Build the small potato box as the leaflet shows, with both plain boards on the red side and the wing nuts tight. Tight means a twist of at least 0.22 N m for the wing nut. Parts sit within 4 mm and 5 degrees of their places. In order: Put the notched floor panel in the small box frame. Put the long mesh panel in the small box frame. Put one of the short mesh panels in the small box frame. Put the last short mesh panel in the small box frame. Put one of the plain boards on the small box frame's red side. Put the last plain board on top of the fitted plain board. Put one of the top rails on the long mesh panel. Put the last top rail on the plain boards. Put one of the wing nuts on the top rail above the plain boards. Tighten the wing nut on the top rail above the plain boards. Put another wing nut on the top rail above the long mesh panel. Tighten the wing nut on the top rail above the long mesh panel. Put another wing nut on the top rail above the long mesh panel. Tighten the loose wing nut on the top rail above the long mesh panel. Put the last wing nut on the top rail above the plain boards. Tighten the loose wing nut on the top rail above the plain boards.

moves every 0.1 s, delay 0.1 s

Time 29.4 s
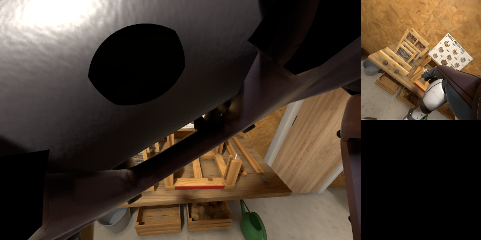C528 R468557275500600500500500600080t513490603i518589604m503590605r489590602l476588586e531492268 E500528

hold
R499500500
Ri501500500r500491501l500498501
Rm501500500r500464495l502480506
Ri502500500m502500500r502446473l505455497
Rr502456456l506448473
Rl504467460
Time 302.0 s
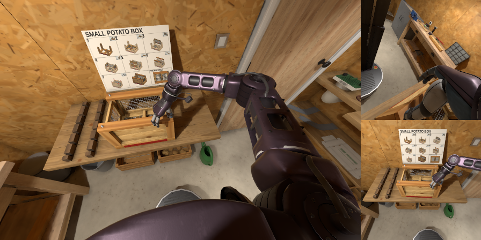C555 R480615331500600500423500437068t515497604i519578606m505578605r492534555l482533550e555560320 E489554

R491499496t501506501
R491500498t500507501
R491500499t499507500
R491500501t498507500
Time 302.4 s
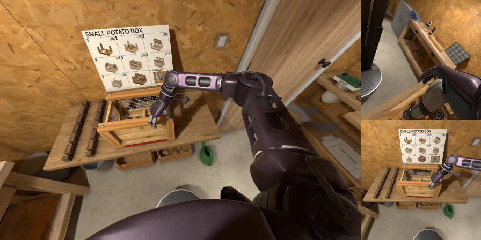C555 R478615331500600500423500437066t517499605i519578606m505578605r492534555l482533550e552561320 E489554

R492500502t497506500
R492499504t496505500
R493499506t495504500
R495499507t494503500
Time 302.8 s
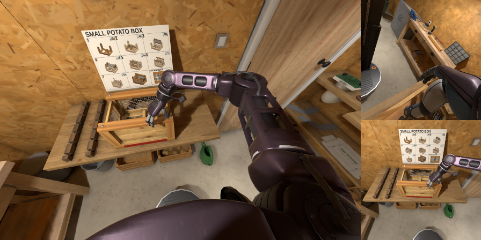C555 R475615333500600500423500437061t517504604i519578606m505578605r492534555l482533550e549561321 E489554

R497500507t493501500
R499500508t493499500
R501500508t494498500
R503500507t494496500
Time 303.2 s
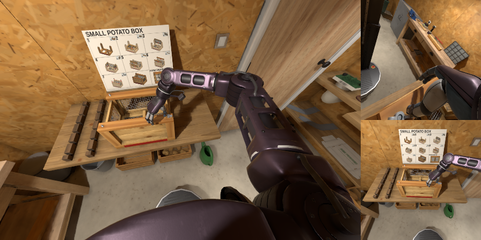C555 R475615336500600500423500437059t513506605i519578606m505578605r492534555l482533550e547562321 E489554

R504500506t496495499
R506500505t497494499
R507500504t498493499
R507500502t499492499
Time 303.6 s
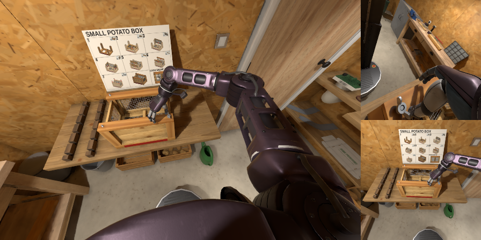C555 R478615339500600500423500437061t509504605i519578606m505578605r492534555l482533550e549562321 E489554

R508500500t501492499
R508500499t502492499
R508500497t503493499
R507500494t504495500
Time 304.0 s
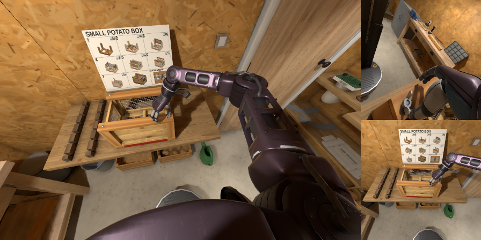C555 R481615338500600500423500436066t508499604i519578606m505578605r492534555l482533550e552562320 E489554

R506500493t505496500
R504499492t506498500
R502499491t506499500e506496499
R501500491t506501500
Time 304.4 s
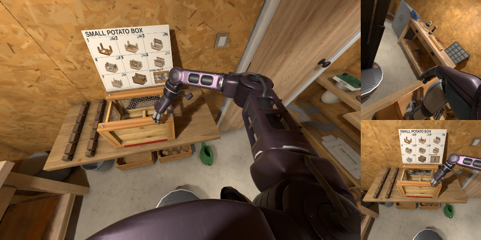C555 R482615335500600500423500436069t510497604i519578606m505578605r492534555l482533550e555561320 E489554

R499500490
R497499490t506503501
R496499491
R494499492t505504501
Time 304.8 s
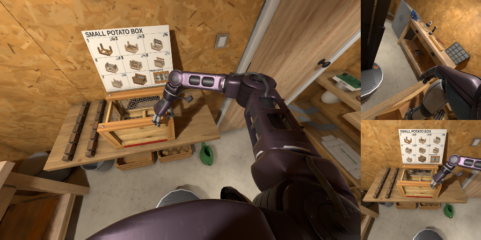C555 R482616332500600500423500436069t514496604i519578606m505578605r492534555l482533550e555561319 E489554

R493500493t503506501
R492500495
R491499497t501507501
R491499498t500507501
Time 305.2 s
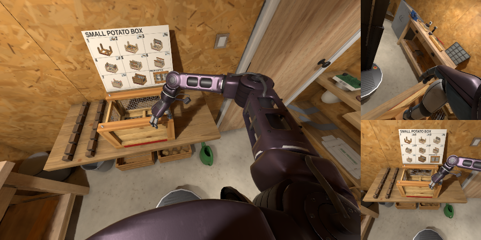C555 R478616331500600500423500436068t516498604i519578606m505578605r492534555l482533550e553561320 E489554

R491500500t499508501
R491500502t498508500
R492499503t497507500
R493499504t496506500
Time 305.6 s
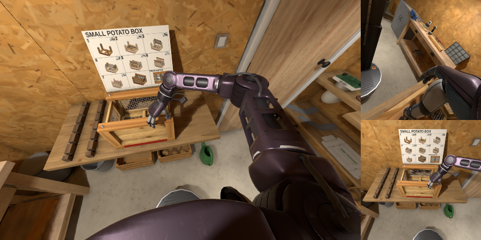C555 R476616332500600500423500437063t517502605i519578606m505578605r492534555l482533550e550562321 E489554

R494500506t495504500
R496500507t494502500
R497500507t493501500
R498500507t493499500
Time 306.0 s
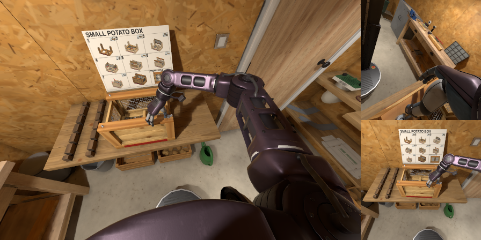C555 R475616335500600500423500437059t515506605i519578606m505578605r492534555l482533550e548562321 E489554

Rt493497500
Rt494495499
Rt495494499
Rt497494499
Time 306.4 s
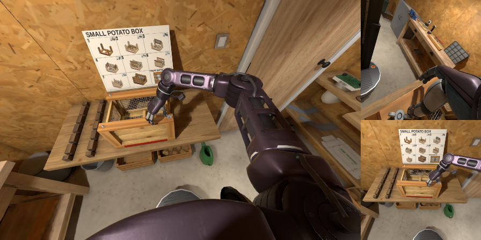C555 R475616336500600500423500437061t510504605i519578606m505578605r492534555l482533550e547562321 E489554

Rt498494499
Rt499494499
R501499502t499494499
R502499504t500494499
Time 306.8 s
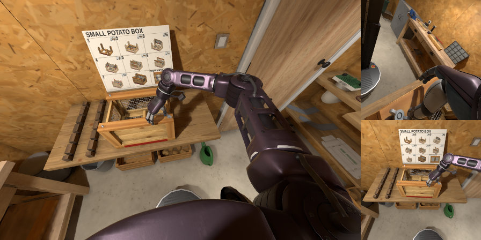C555 R475616336500600500423500437063t510503604i519578606m505578605r492534555l482533550e548562321 E489554

R504499505
R505500505t501494500
R507500504
R508500502
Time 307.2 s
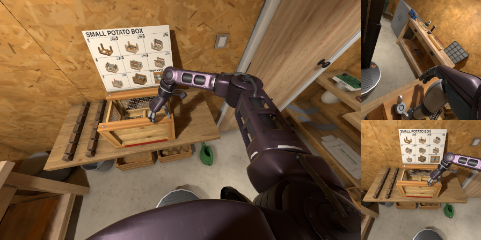C555 R477616339500600500423500437065t510501605i519578606m505578605r492534555l482533550e549563321 E489554

R508500500t502495499
R508500498t503496499e507496500
R507500496t503497499
R506499494t504497499
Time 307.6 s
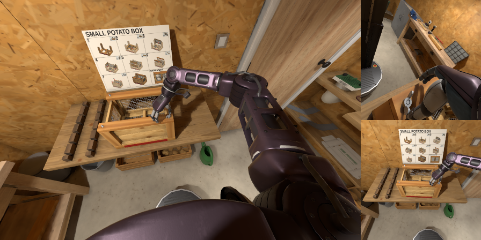C555 R481615338500600500423500436066t510499604i519578606m505578605r492534555l482533550e551561320 E489554

R505499493
R504499492t504498500
R503499491t504500500
R502500491t505501500
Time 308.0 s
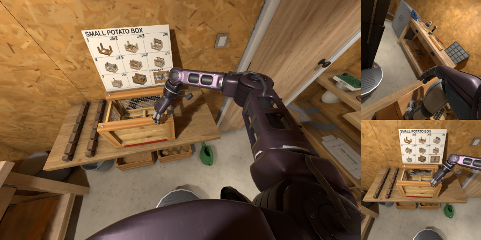C555 R482615336500600500423500436068t511497604i519578606m505578605r492534555l482533550e555561320 E489554

R499500491t505502501
R497499491t505503501
R496499491t505504501
R495500492
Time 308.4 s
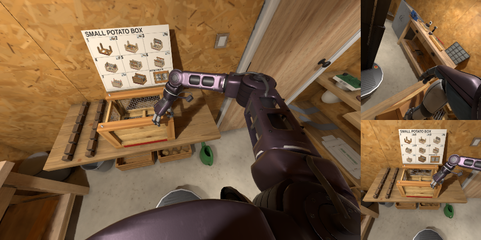C555 R482615333500600500423500436068t513497604i519578606m505578605r492534555l482533550e555561319 E489554

R493500493t503506500
R492499494
R491499495t501506501
R490499497
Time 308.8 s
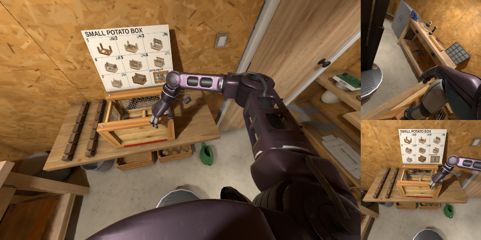C555 R479616331500600500423500436066t516500604i519578606m505578605r492534555l482533550e554561320 E489554

R490500500t499505501
R491500502t498505501
R492500503t496505500
R493500504
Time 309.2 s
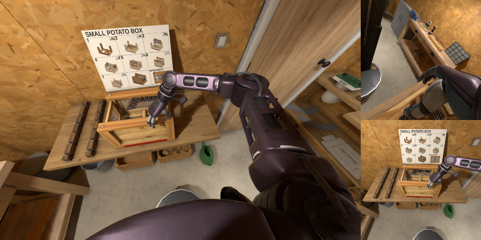C555 R476616332500600500423500437064t517502605i519578606m505578605r492534555l482533550e550562321 E489554

R494500505t495504500
R496499506t494503500
R498499507t493501500
R499500508
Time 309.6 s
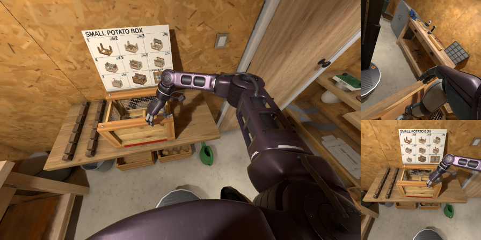C555 R475615335500600500423500437060t515506605i519578606m505578605r492534555l482533550e548562321 E489554

R501500508t493497499
R503500507t494496499
R504500506t495495499
R506500505t497493499
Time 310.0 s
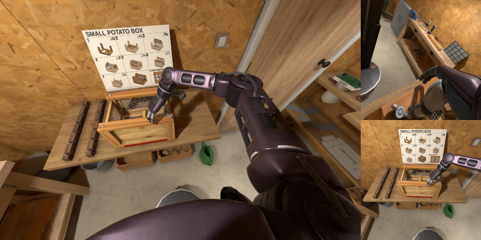C555 R476615338500600500423500437059t510506604i519578606m505578605r492534555l482533550e548562321 E489554

R507501503t498493499
R507501502t500492499e504496500
R508500500t501492500
R508500498t503493500
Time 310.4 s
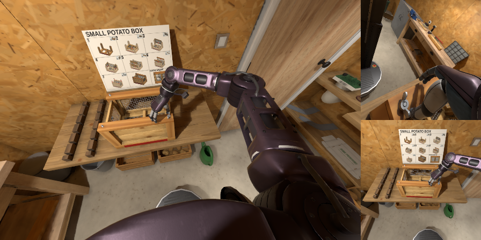C555 R479616339500600500423500437064t508502604i519578606m505578605r492534555l482533550e550561321 E489554

R508500496t504495500
R507499494t505496500
R505499493t505497500
R504500492t506498500
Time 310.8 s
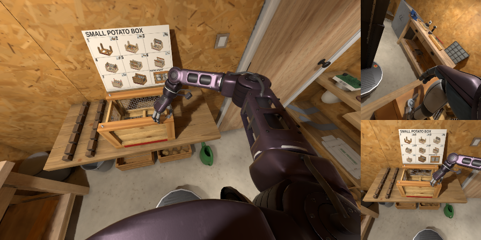C555 R482616337500600500423500436067t509498604i519578606m505578605r492534555l482533550e553561320 E489554

R502500491t506499500
R501500491t506500500
R503500497t506501500
R508500506t505503500
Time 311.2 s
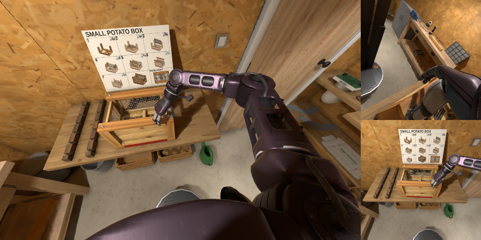C555 R484616335500600500423500436068t515497604i519578606m505578605r492534555l482533550e555562320 E489554

R509500511
R508500511t498502501
R505500507
Rt497501500
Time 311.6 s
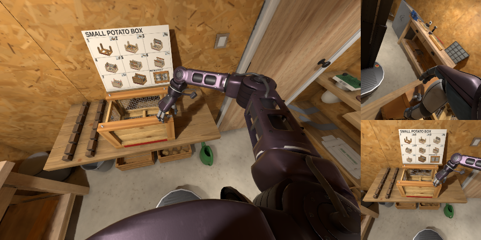C555 R487616340500600500423500436066t514500605i519578606m505578605r492534555l482533550e556562319 E489554

hold
hold
R499500500500504500500t500502500i501499500m500498500
R499500500500507500500t500513500i501489500m500488500
R499499499500509500500
